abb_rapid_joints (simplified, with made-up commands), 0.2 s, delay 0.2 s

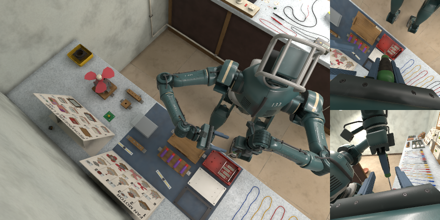R joints 90 60 -76 105 -19 60 -67, 408 -94 371, -16 96 -21, 99 17 0, 56. L joints 109 14 -75 91 109 -100 -87, 396 -24 338, 3 -15 -99, -17 97 -15, 29. Torso joints 366. Base. Camera 784 -215 1422, -36 -17 -92, -43 90 0
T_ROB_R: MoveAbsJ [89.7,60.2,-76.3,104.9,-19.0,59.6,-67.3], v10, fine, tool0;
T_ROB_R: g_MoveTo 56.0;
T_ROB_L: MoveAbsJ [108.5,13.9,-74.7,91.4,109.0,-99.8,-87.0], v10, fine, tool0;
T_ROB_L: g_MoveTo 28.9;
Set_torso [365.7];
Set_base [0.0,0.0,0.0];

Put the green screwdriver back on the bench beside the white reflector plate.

T_ROB_R: MoveAbsJ [89.7,60.3,-76.3,104.9,-19.0,59.7,-67.3], v80, fine, tool0;
T_ROB_L: MoveAbsJ [108.6,13.8,-74.7,91.4,109.1,-99.8,-87.0], v80, fine, tool0;
T_ROB_L: g_MoveTo 1.0;
Set_base [-2.1,23.9,0.8];
